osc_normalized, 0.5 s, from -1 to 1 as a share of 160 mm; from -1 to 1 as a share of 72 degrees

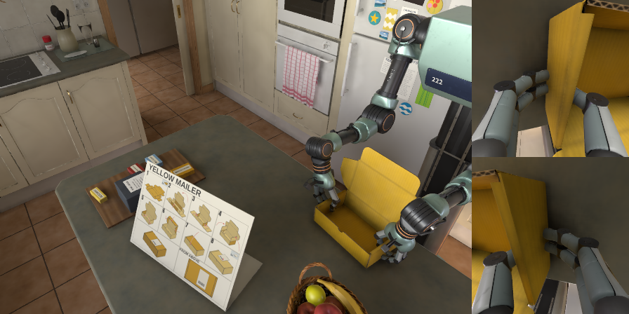R 506 -125 21, 0 31 -95, -2 -95 -31, 4, tips 0 -24 145, 12 -3 140, -12 -3 142. L 509 122 23, -3 -22 -97, -2 -97 22, 4, tips 0 13 144, 12 -8 143, -12 -9 144. Base. Camera 1219 408 942, -41 -66 -63, -83 56 -4

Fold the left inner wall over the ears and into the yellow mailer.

[0.005, 0.029, 0.041, 0.003, -0.002, 0.001, 0.91, 0.000, -0.160, 0.058, 0.000, 0.043, 0.013, 0.000, 0.070, 0.026, 0.004, -0.005, 0.036, -0.003, -0.009, 0.000, 0.90, 0.000, 0.133, 0.061, 0.000, -0.074, 0.026, 0.000, -0.089, 0.038, 0.000, 0.000, 0.000]
